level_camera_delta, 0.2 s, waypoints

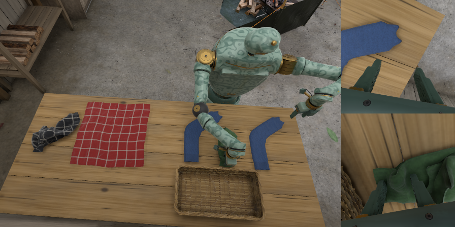R 329 1104 298, 0 100 0, 10 0 100, 44. L 744 977 521, 0 100 -1, 100 0 10, 60. Base. Camera 1900, 1 88 48, 100 -1 0

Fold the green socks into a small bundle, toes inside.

R500503503501500500495 L500500500 B500500500
